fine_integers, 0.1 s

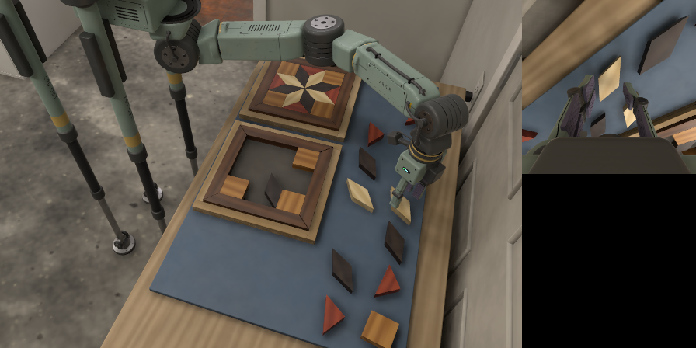R 843 -188 66, -1 0 -100, -57 -82 0, 47. Base. Camera 716 -825 878, -19 58 -79, 95 31 0
84262,-18801,6589,29931,-9447,-105,4723,0,0,0

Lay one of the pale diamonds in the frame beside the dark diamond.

84257,-18820,6420,29959,-9445,-23,4723,-17,-4,0
